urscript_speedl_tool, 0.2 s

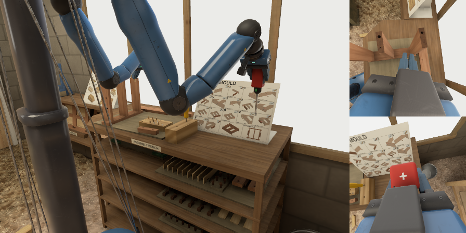R 327 123 889, 41 71 57, 81 0 -59, 46. L -262 177 1452, -41 78 47, 76 1 65, 6. Base. Camera 455, -1 30 95, 100 3 0

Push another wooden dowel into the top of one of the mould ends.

speedl(in_tool([0.000, 0.000, 0.000, 0.00, 0.00, 0.00]), a=5) # right
rq_move(156) # right
speedl(in_tool([0.219, 0.067, 0.027, 0.02, 0.02, -0.04]), a=5) # left
rq_move(255) # left
set_base([0.000, 0.000, 0.00])
